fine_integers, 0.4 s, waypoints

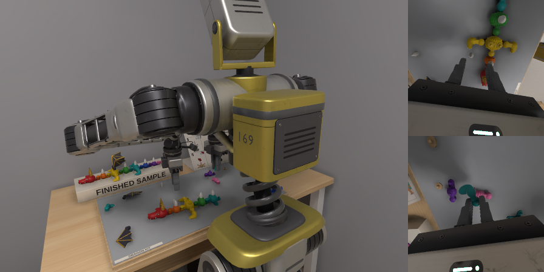R 428 -160 82, 1 1 -100, -98 -18 -1, 16. L 350 77 101, 0 0 -100, -97 25 0, 43. Base. Camera -405 377 516, 83 -48 -27, -51 -86 -4
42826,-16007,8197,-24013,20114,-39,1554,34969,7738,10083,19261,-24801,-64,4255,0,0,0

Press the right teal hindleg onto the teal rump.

35536,-9029,9155,-29468,10776,-6,0,39653,17912,9624,25992,-17638,-131,4255,3,-2,0
